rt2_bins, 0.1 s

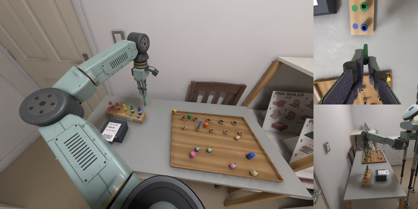R 711 147 236, 0 0 -100, 99 -16 0, 7. Base. Camera 239 11 581, 73 10 -67, 13 -99 0

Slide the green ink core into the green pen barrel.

0 130 146 128 128 128 128 243 128 128 128
